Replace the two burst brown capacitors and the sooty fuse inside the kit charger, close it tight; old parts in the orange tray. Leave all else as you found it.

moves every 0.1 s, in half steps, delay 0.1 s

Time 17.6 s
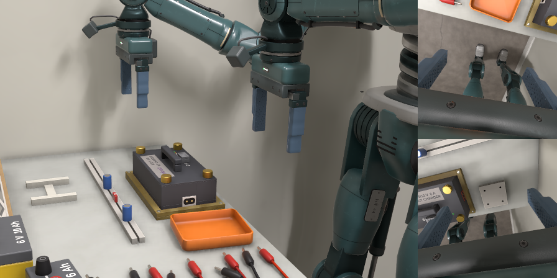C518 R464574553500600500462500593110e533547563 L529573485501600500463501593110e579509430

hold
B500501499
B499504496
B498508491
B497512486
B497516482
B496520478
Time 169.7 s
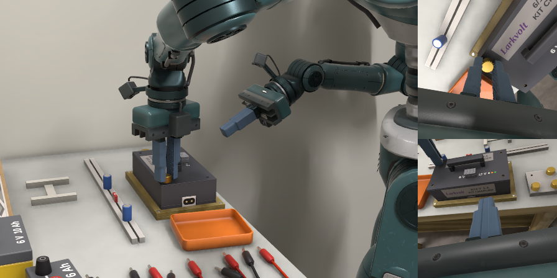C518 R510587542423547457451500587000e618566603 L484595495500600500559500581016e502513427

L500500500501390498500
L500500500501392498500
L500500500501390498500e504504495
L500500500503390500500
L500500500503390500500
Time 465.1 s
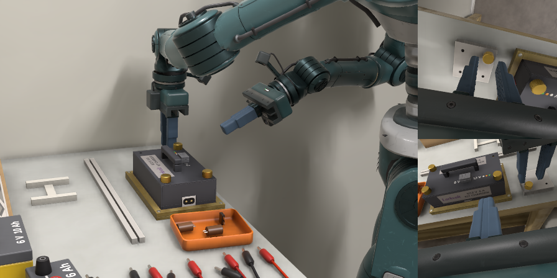C518 R510586543418547466461500592000e611562611 L481601556500600501538501407026e500533484

hold
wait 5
L500502500
L500504500
hold
hold
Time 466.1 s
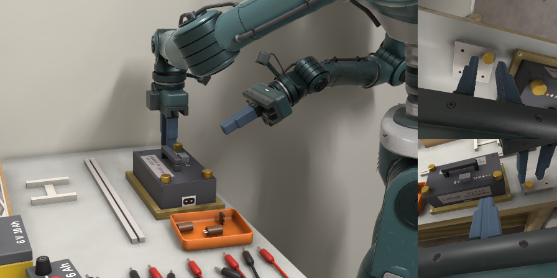C518 R510586543418547466461500592000e611562611 L481601556500600501537501407026e500534484

hold
L500510500
L503520500
L503526500
L501524498
L500516500
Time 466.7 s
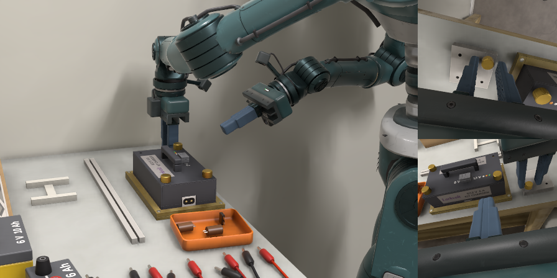C518 R510586543418547466461500592000e611562611 L481606556500600501537501407026e502535485

hold
hold
L500500500500500500484
hold
hold
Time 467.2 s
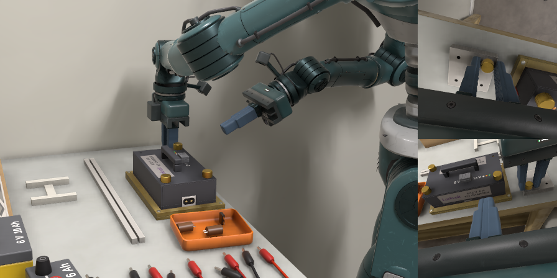C518 R510586543418547466461500592000e611562611 L481607556500600501537501407017e502536485

hold
hold
L500500500500500500494
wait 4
L500486500
L500470500500496500500
L498446499500478500500
L498432499500460500500
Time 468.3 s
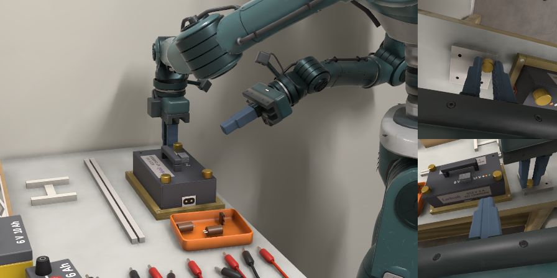C518 R510586543418547466461500592000e611562611 L481602556500600501540501408016e500534484

L498432496500450500500
L495442490500446497500
L488460480500448497500
L482474469501448498500
L472488450500448500500
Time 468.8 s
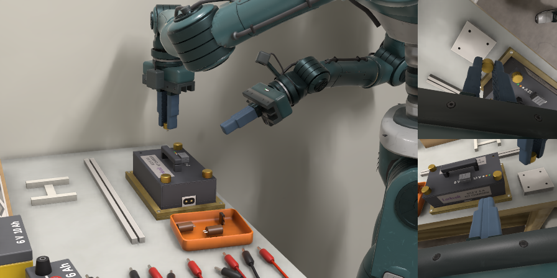C518 R510586543418547466461500592000e611562611 L480588553500600501576501435016e498531479

L465496433498446499500
L461502428500448497500
L462502431501448498500
L468502444500448500500
L480500465500452500500
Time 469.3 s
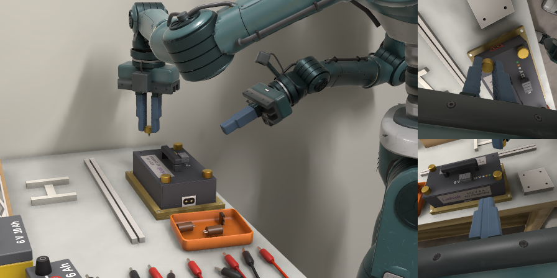C518 R510586543419547466461500592000e611562611 L470587536500600501598500479016e498532465

L491500482498470499500
hold
L500500500500498500500
hold
hold
